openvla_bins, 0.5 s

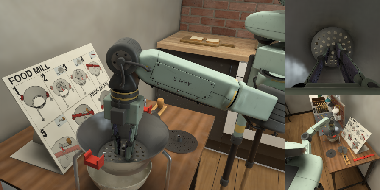R -49 138 610, -4 90 43, 96 16 -23, 20. Base. Camera 497, 4 -90 -44

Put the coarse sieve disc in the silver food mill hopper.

128 128 128 128 128 128 66 128 128 128
